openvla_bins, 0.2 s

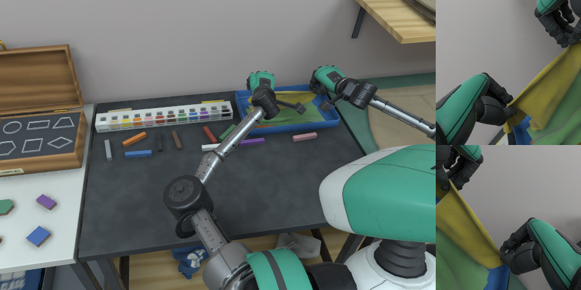R 317 -190 1145, -10 17 98, -44 -89 11, 0, tips 16 36 123, 22 48 125, 5 45 124, -12 47 122, -28 49 109. L 140 -171 1124, -10 17 98, -18 97 -19, 0, tips 16 -38 125, 22 -51 126, 2 -47 125, -13 -47 122, -28 -49 109. Base. Camera 1593, 1 -70 -72

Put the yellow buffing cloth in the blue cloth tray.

129 130 128 128 128 128 0 128 128 128 128 128 128 128 128 128 128 128 128 128 128 128 129 130 127 128 128 128 0 128 128 128 128 128 128 128 128 128 128 128 128 128 128 128 128 128 128
